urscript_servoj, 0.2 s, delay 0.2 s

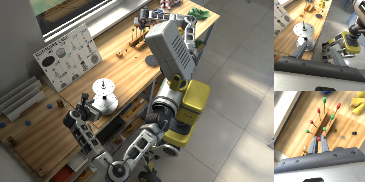R joints 117 76 -114 98 -113 89 -95, 453 -519 226, 22 -45 -87, -90 -43 0, 12. L joints 129 81 -119 108 151 -79 107, 352 237 312, -10 -81 -57, -99 13 0, 80. Torso joints 408. Base. Camera -8 722 1276, 19 -55 -81, -91 -42 7
servoj([2.0452, 1.3343, -1.9827, 1.7121, -1.9783, 1.5565, -1.6666]) # right
rq_move(227) # right
servoj([2.2451, 1.4074, -2.0798, 1.8783, 2.6289, -1.3767, 1.8595]) # left
rq_move(70) # left
set_torso([0.408])
set_base([0.000, 0.000, 0.0000])

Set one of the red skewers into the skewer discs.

servoj([2.2179, 1.4435, -1.8250, 1.7981, -1.9155, 1.7612, -1.9574]) # right
rq_move(255) # right
set_base([0.000, 0.000, 0.0005])
